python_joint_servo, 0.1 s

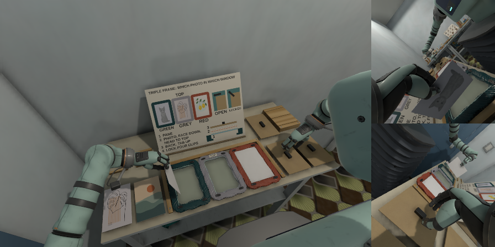R joints 33 84 -42 111 134 -68 -52, 378 -295 63, 0 1 -100, -1 100 1, 30, tips 13 18 104, 17 61 105, 3 61 105. L joints 26 60 -15 102 147 -88 -44, 413 222 129, -2 -44 -90, 3 90 -44, 0, tips 13 -37 103, 18 -49 105, 4 -47 105. Torso joints 250. Base. Camera 82 198 659, 69 -14 -71, -27 -96 -7
right.servo_j([0.576, 1.460, -0.735, 1.932, 2.345, -1.183, -0.910])
right.gripper.move(0.030)
right.move_thumb(0.013, 0.018, 0.104)
right.move_index(0.017, 0.061, 0.105)
right.move_middle(0.003, 0.061, 0.105)
left.servo_j([0.455, 1.046, -0.268, 1.777, 2.572, -1.538, -0.762])
left.gripper.move(0.000)
left.move_thumb(0.013, -0.037, 0.103)
left.move_index(0.018, -0.049, 0.105)
left.move_middle(0.004, -0.047, 0.105)
torso.move(0.250)
base.move(0.000, 0.000, 0.000)

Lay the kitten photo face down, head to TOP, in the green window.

right.move_middle(0.003, 0.060, 0.105)
left.servo_j([0.383, 0.945, -0.242, 1.804, 2.595, -1.486, -0.832])
left.gripper.move(0.001)
left.move_thumb(0.013, -0.039, 0.103)
left.move_index(0.018, -0.049, 0.104)
